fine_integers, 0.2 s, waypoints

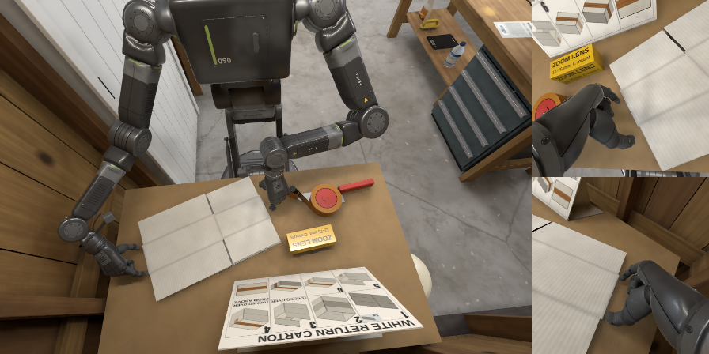R 521 -387 25, -13 32 -94, 93 37 0, 49, tips 15 3 124, 15 90 125, 6 44 75, -10 40 66, -22 39 60. L 331 43 44, -25 -28 -93, -87 -35 34, 49, tips 15 -3 124, 15 -90 125, 6 -43 75, -10 -40 66, -21 -39 60. Base. Camera 677 61 874, -46 -2 -89, 5 100 -4
52102,-38688,2491,-15918,-23497,-2855,4894,1533,300,12408,1544,9037,12494,610,4351,7474,-1005,3983,6631,-2172,3941,5967,33054,4316,4397,23101,-15069,-783,4884,1537,-298,12408,1545,-9035,12495,603,-4330,7469,-982,-3985,6640,-2089,-3928,5993,0,0,0

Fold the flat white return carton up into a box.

52128,-38697,1753,-15916,-23492,-2854,4889,1526,295,12405,1548,9041,12492,610,4427,7429,-1009,3974,6627,-2150,3951,5969,33062,4305,4395,23102,-15070,-785,4883,1530,-293,12404,1549,-9040,12493,684,-4328,7430,-989,-3975,6629,-2061,-3932,6007,66,-35,1
